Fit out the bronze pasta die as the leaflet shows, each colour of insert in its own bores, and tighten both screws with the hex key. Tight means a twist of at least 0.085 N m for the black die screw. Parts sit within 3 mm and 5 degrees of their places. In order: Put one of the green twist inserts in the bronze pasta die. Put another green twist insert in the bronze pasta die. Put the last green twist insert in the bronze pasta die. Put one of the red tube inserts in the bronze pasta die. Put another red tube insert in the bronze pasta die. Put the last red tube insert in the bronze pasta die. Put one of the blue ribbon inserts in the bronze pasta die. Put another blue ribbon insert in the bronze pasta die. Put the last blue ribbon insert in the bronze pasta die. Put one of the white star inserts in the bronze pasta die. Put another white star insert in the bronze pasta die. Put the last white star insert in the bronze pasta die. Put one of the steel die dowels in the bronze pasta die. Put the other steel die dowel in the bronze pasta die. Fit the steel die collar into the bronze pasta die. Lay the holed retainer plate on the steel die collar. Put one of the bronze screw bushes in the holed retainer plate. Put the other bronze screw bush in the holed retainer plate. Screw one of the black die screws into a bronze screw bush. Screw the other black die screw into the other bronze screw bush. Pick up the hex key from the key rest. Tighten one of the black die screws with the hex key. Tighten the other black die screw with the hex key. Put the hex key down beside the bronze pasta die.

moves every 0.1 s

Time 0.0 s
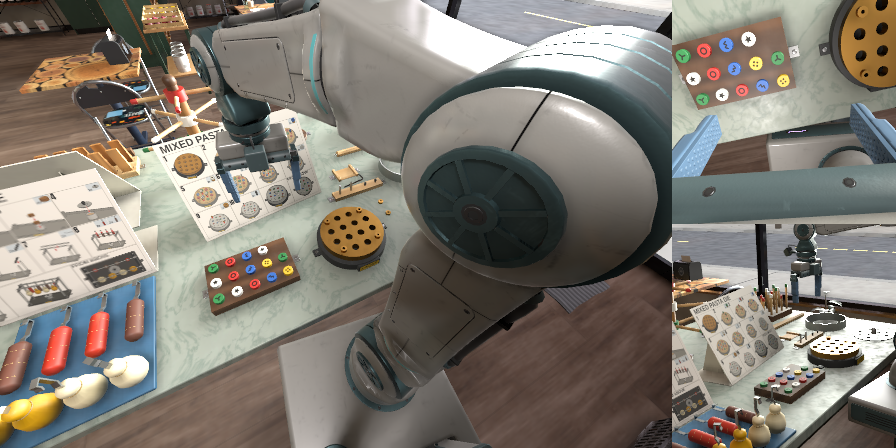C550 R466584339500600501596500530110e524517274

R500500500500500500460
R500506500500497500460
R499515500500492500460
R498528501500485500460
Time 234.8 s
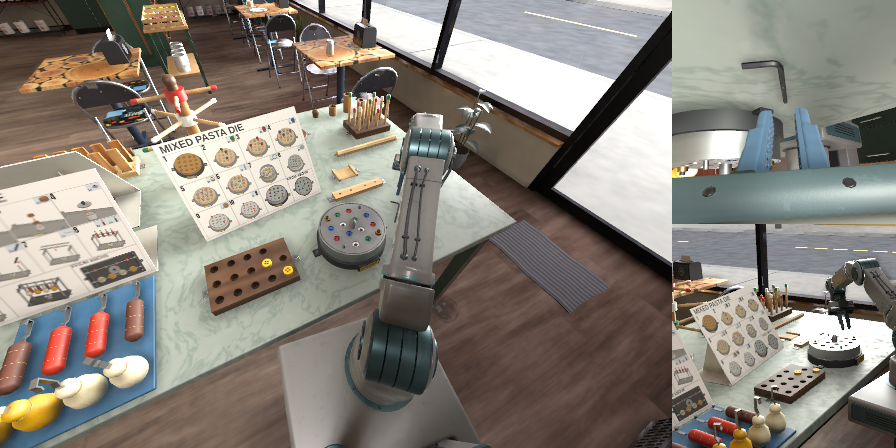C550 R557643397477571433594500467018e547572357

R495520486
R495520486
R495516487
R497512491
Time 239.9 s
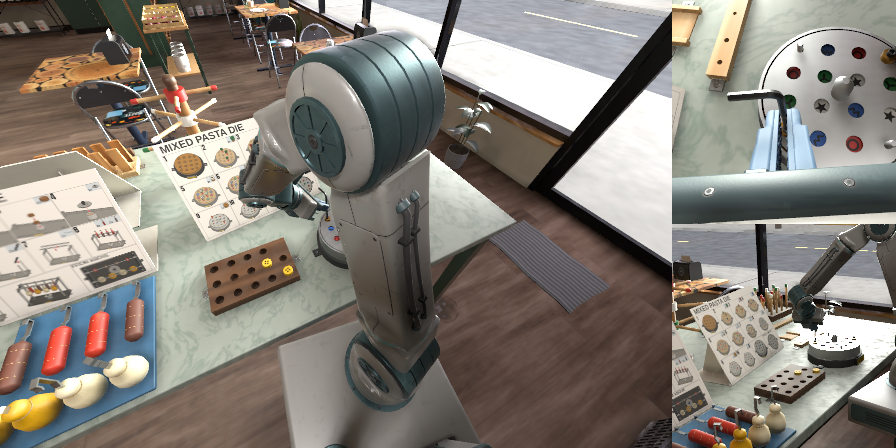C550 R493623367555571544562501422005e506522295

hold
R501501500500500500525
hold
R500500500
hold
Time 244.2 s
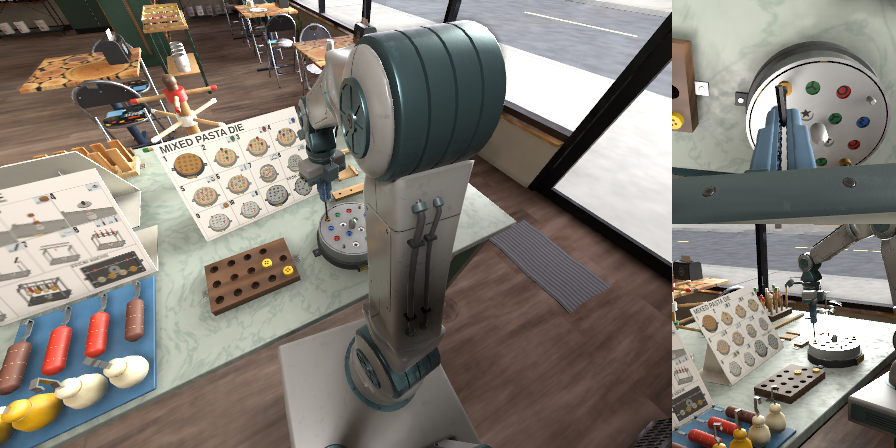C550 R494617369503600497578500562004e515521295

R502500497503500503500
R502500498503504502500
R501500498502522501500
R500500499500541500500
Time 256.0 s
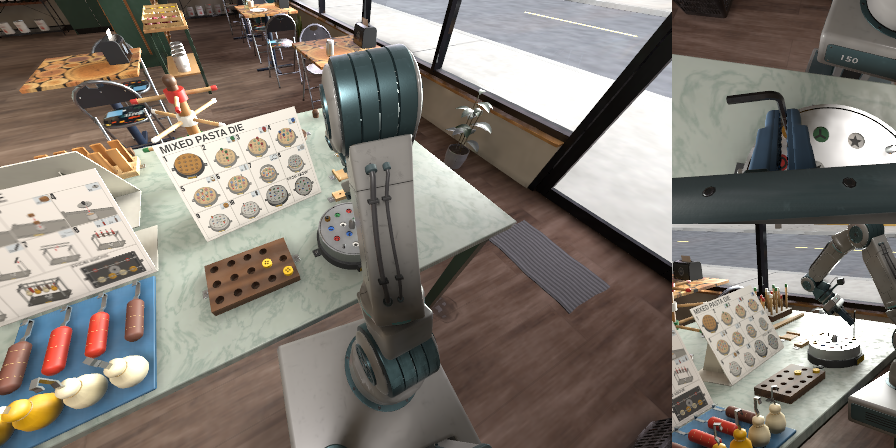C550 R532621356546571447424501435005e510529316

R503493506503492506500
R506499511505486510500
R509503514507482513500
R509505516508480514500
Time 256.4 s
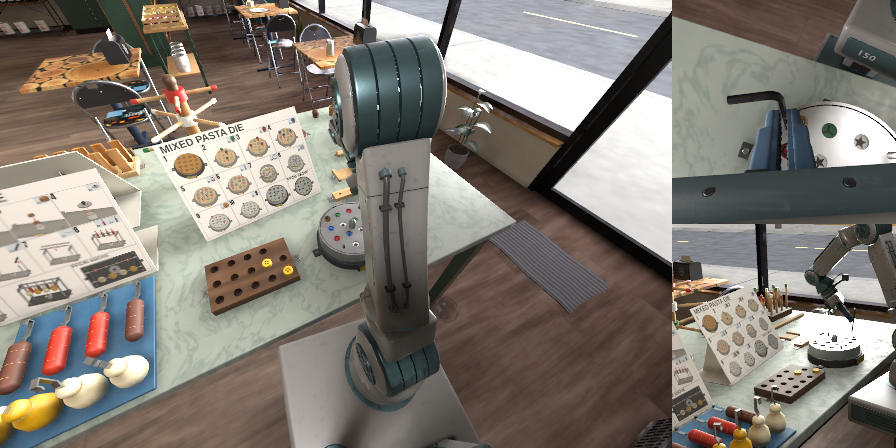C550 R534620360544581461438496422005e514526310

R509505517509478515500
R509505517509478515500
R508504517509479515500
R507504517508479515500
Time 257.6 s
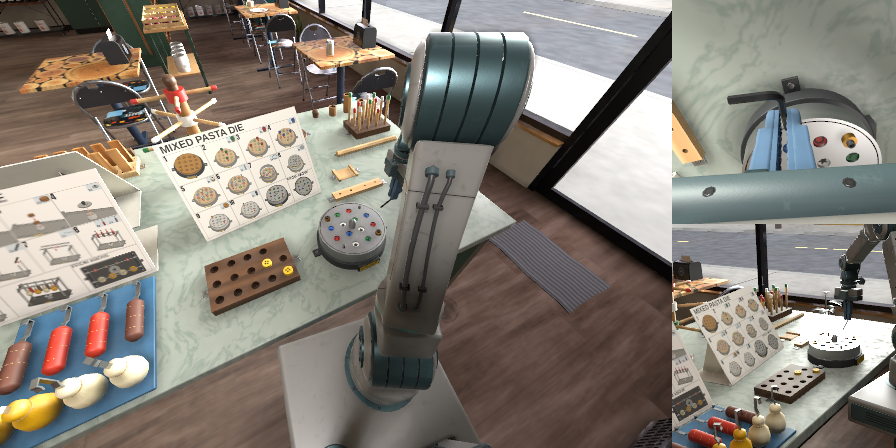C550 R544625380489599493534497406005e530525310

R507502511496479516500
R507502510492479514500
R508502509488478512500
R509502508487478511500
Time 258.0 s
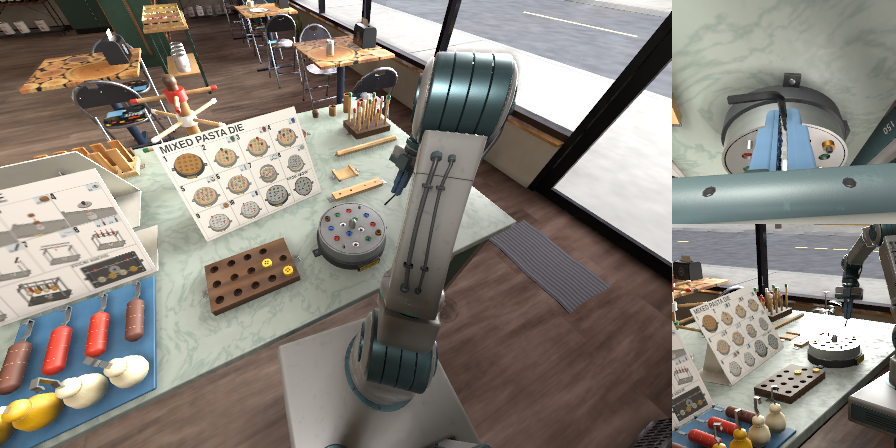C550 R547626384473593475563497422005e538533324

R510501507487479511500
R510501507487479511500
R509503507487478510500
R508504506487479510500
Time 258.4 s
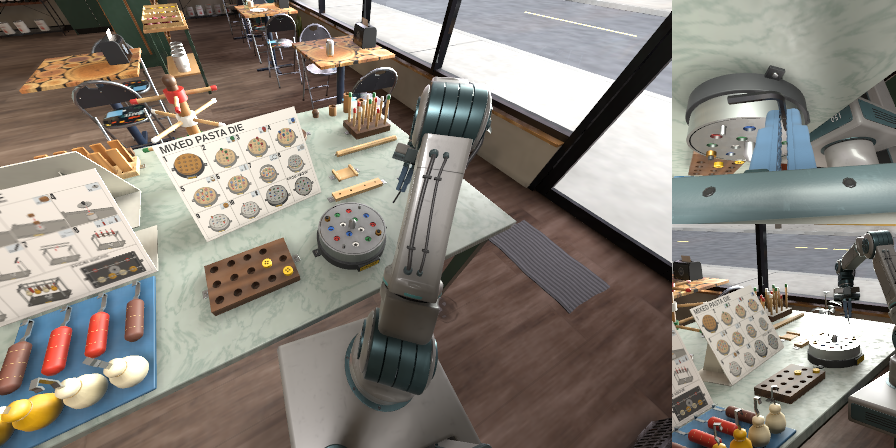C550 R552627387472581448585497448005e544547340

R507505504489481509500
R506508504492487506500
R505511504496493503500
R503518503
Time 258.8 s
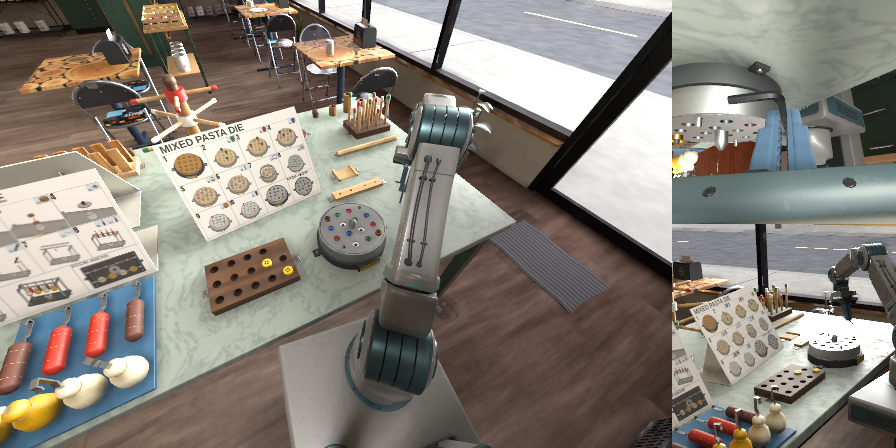C550 R555630389476571434594500466005e546558349

R502524502
R501528501
R500529500500500500500
R500528500
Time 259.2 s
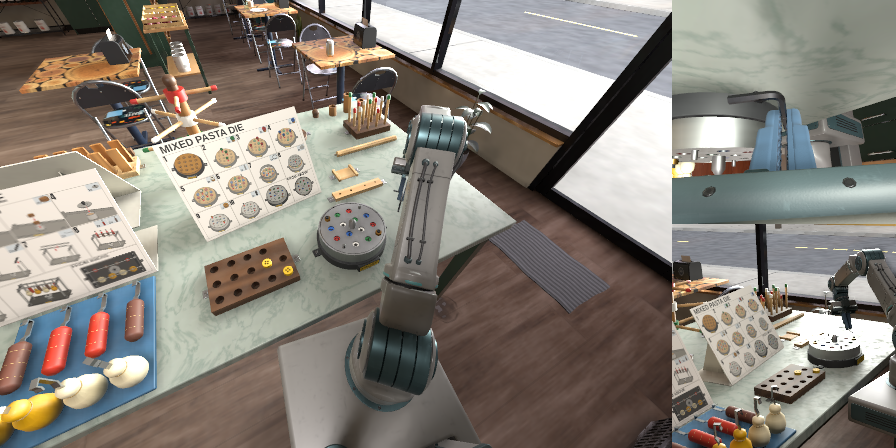C550 R555642390476571433594500467005e547564352

R500527500
R500522500
R500517500
R500512500
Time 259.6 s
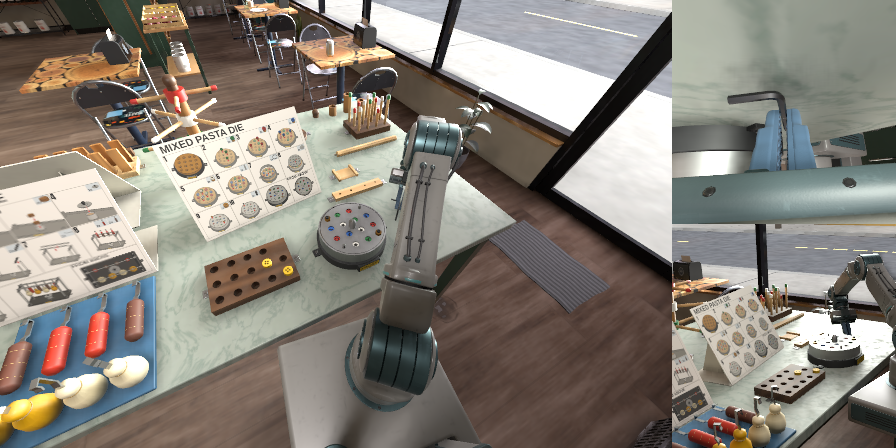C550 R555651390476571433594500467005e548569355

R500508500
hold
hold
R500501500500500500511
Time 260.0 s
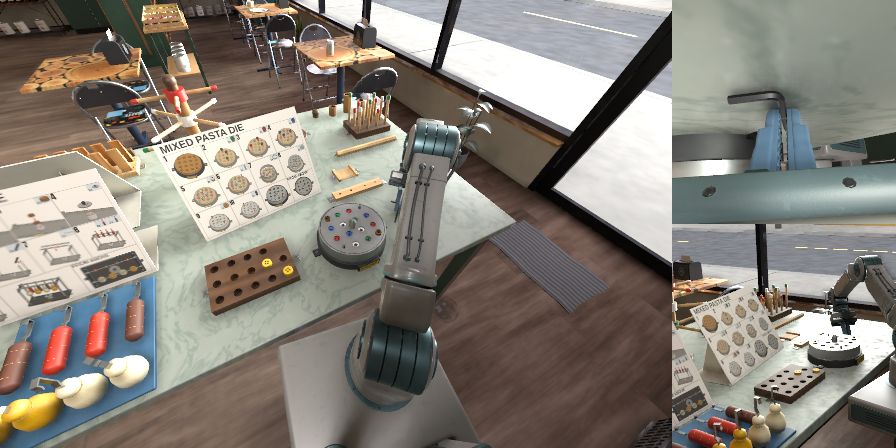C550 R555653390476571433594500467005e548570355

hold
hold
hold
R501500500
R501494502
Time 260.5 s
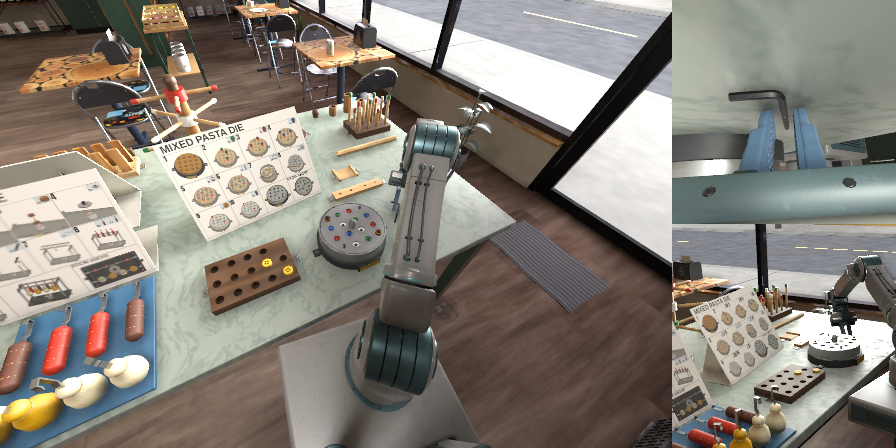C550 R555653390476570433594500467015e548570355

R502486504501500499500
R502481505504500498500
R502480504508500497524
R502480504512500496500e499470481
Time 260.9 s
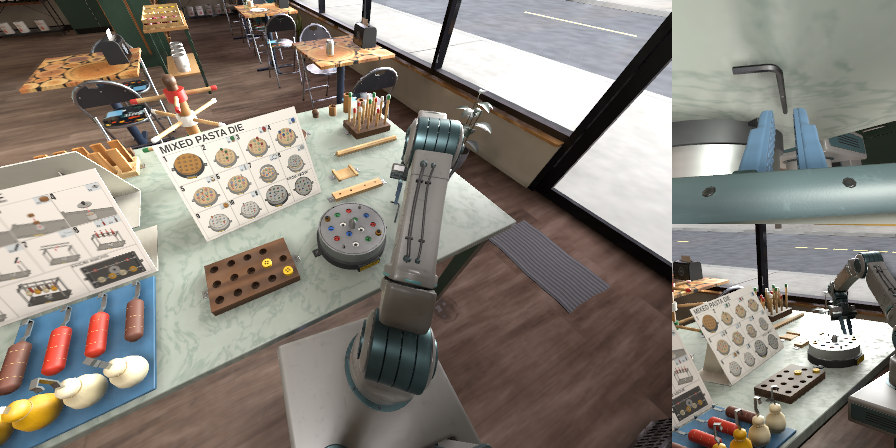C550 R556646392478575438594500467018e547564352

R501480504515500495500
R501480504516500495500
R501480504516500495500
R502480504516500494500
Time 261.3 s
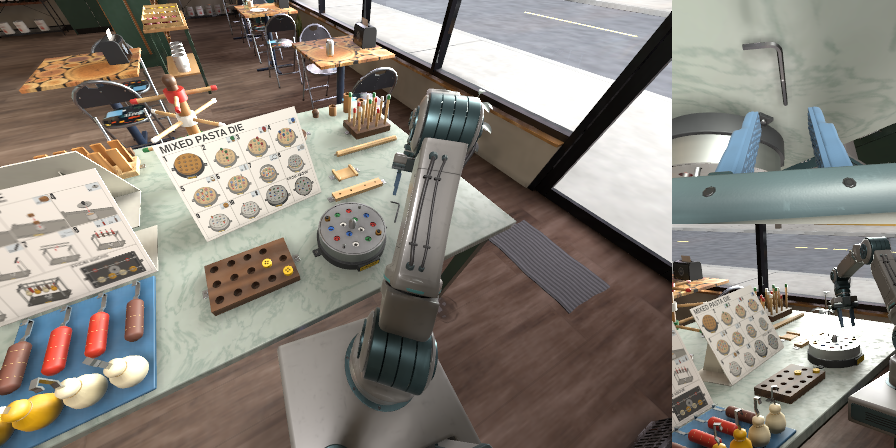C550 R556637394484589457594500467040e545549342

R502479504516500494500
R501479505516500495500
R502479505516500495500
R502479505516500494500
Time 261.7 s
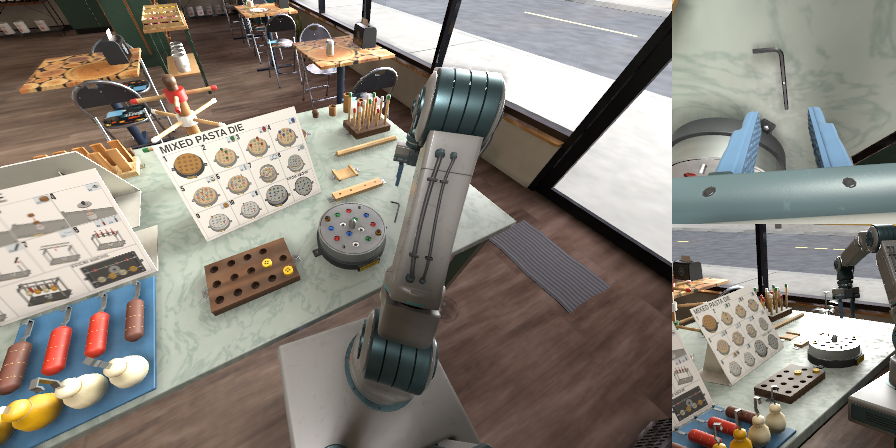C550 R557628396492598480594500467040e541537329

R501479504515500494500
R501482503512500496500
R501487503509500497500
R501493502505500498500
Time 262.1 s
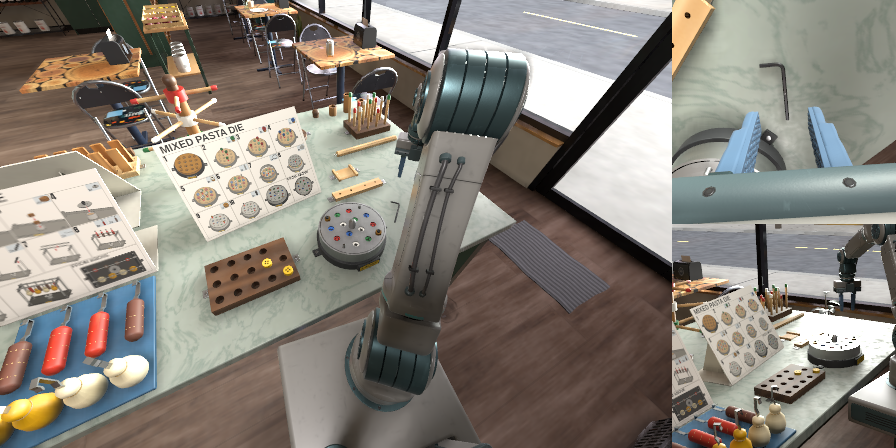C550 R558621397499600498594500467040e538530319

hold
hold
hold
hold
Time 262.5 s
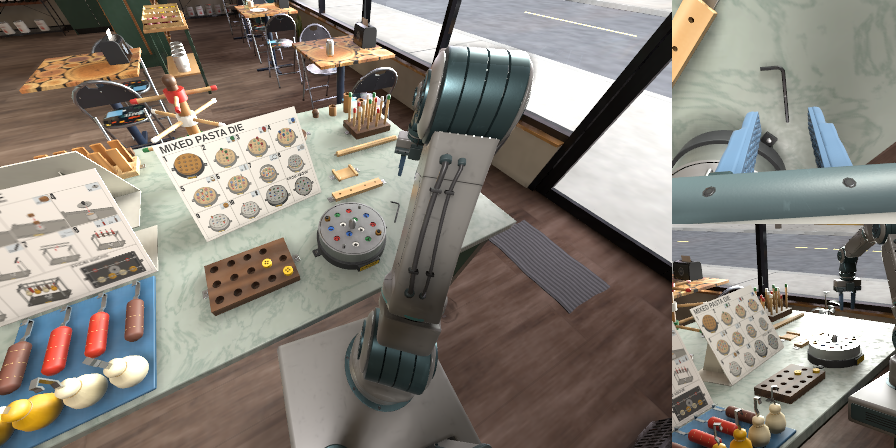C550 R558620397500600500594500467040e537530318

hold
hold
hold
hold
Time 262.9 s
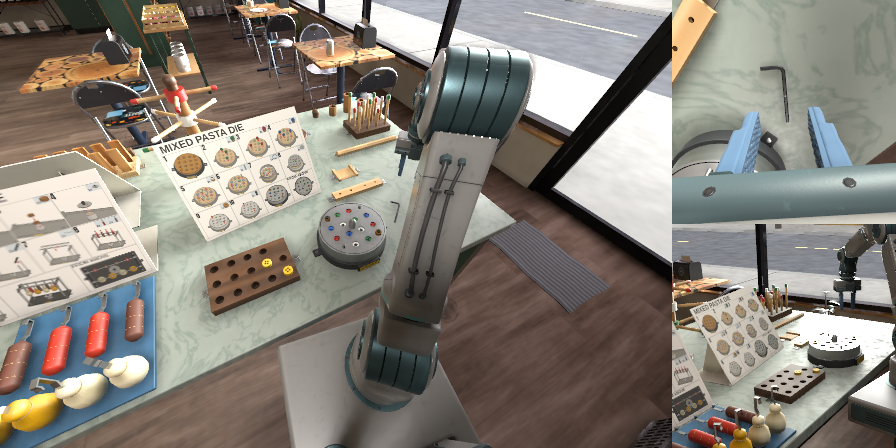C550 R558620397500600500594500467040e537530318

done
